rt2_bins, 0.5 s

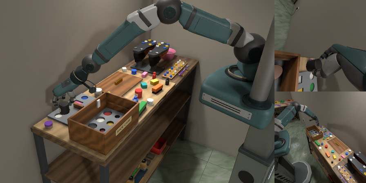R 606 481 160, 29 -11 -95, 45 89 3, 22, tips 15 20 125, 15 71 125, 6 44 66. Base. Camera -247 961 774, 58 -65 -50, -73 -69 4

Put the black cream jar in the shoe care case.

0 79 68 128 129 127 123 236 128 128 128 128 128 128 128 128 127 128 128 128
